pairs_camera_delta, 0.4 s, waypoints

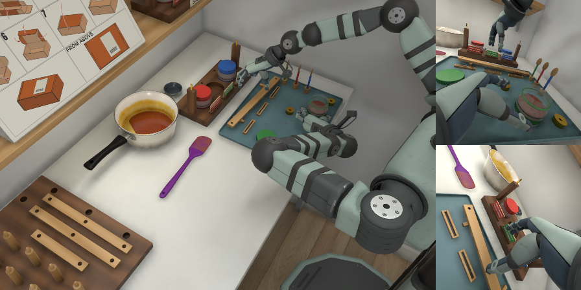R 117 -196 1323, -3 64 77, -99 -14 8, 75, tips 12 -5 104, 20 83 105, 5 83 105, -9 34 56. L 319 -102 1321, 25 -39 88, 95 25 -16, 81, tips 13 8 104, 20 -86 106, 5 -86 105, -8 -34 55. Base. Camera 971, 3 -65 -76

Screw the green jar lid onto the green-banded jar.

R: position x=+33 y=+103 z=-49 rotation rx=+0.4 ry=-18.7 rz=-22.0 grip=+1 thumb thumb_x=+0 thumb_y=+0 thumb_z=+0 index index_x=+0 index_y=+0 index_z=+0 middle middle_x=+0 middle_y=+0 middle_z=+0 ring ring_x=+0 ring_y=+0 ring_z=+0 | L: position x=+1 y=+1 z=+6 rotation rx=+0.1 ry=-0.9 rz=-0.8 thumb thumb_x=+0 thumb_y=+0 thumb_z=+0 index index_x=+0 index_y=+0 index_z=+0 middle middle_x=+0 middle_y=+1 middle_z=+0 ring ring_x=+0 ring_y=+0 ring_z=+0 | base forward=+0 left=+0 turn_left=+0.0
